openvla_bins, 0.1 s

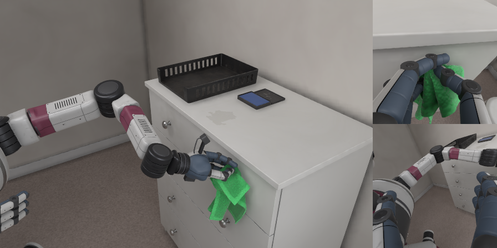R -384 132 613, 23 -44 87, 94 34 -8, 126, tips 0 -75 145, 23 74 147, 0 74 147, -23 74 147. L 128 134 949, 89 16 43, 32 48 -82, 7, tips 0 6 143, 23 12 140, 0 -18 146, -23 -5 147. Camera 726, -2 -86 -51

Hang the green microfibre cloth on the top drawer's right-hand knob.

128 128 128 128 128 128 255 128 128 128 128 128 128 128 128 128 128 128 128 123 124 136 128 129 129 0 128 128 128 128 128 128 128 128 128 128 128 128
